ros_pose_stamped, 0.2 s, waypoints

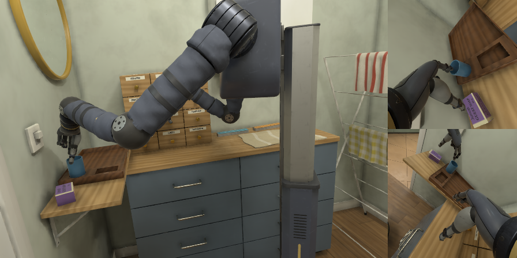R 472 -169 174, 0 0 -100, 82 58 0, 96, tips 15 -12 123, 21 106 124, 4 106 125, -13 107 122, -28 104 102. L 686 151 133, 22 18 -96, -65 76 -1, 96, tips 15 10 124, 24 -102 126, 6 -104 125, -10 -40 66, -21 -39 59. Base. Camera -14 828 419, 29 -92 -25, -96 -28 -9
right_pose: {position: {x: 0.4724, y: -0.1695, z: 0.1743}, orientation: {x: -0.461, y: -0.888, z: 0.001, w: 0.001}}
right_gripper: {position: 0.0960}
right_thumb: {thumb_x: 0.0151, thumb_y: -0.0121, thumb_z: 0.1231}
right_index: {index_x: 0.0211, index_y: 0.1057, index_z: 0.1242}
right_middle: {middle_x: 0.0040, middle_y: 0.1063, middle_z: 0.1253}
right_ring: {ring_x: -0.0125, ring_y: 0.1067, ring_z: 0.1216}
right_little: {little_x: -0.0281, little_y: 0.1044, little_z: 0.1022}
left_pose: {position: {x: 0.6858, y: 0.1508, z: 0.1330}, orientation: {x: -0.345, y: 0.927, z: 0.047, w: 0.138}}
left_gripper: {position: 0.0960}
left_thumb: {thumb_x: 0.0150, thumb_y: 0.0104, thumb_z: 0.1236}
left_index: {index_x: 0.0236, index_y: -0.1021, index_z: 0.1255}
left_middle: {middle_x: 0.0065, middle_y: -0.1042, middle_z: 0.1253}
left_ring: {ring_x: -0.0098, ring_y: -0.0398, ring_z: 0.0656}
left_little: {little_x: -0.0210, little_y: -0.0389, little_z: 0.0593}
base: {forward: 0.0000, left: 0.0000, turn_left: 0.000}

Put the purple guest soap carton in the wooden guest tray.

right_pose: {position: {x: 0.4722, y: -0.1696, z: 0.1744}, orientation: {x: -0.461, y: -0.888, z: 0.002, w: 0.000}}
right_thumb: {thumb_x: 0.0149, thumb_y: -0.0120, thumb_z: 0.1231}
right_middle: {middle_x: 0.0039, middle_y: 0.1063, middle_z: 0.1253}
right_ring: {ring_x: -0.0126, ring_y: 0.1067, ring_z: 0.1216}
right_little: {little_x: -0.0282, little_y: 0.1043, little_z: 0.1022}
left_pose: {position: {x: 0.6754, y: 0.1854, z: 0.1165}, orientation: {x: -0.366, y: 0.923, z: 0.044, w: 0.107}}
left_thumb: {thumb_x: 0.0154, thumb_y: 0.0103, thumb_z: 0.1233}
left_index: {index_x: 0.0237, index_y: -0.1032, index_z: 0.1254}
left_middle: {middle_x: 0.0064, middle_y: -0.1044, middle_z: 0.1253}
left_ring: {ring_x: -0.0098, ring_y: -0.0399, ring_z: 0.0657}
left_little: {little_x: -0.0207, little_y: -0.0389, little_z: 0.0593}
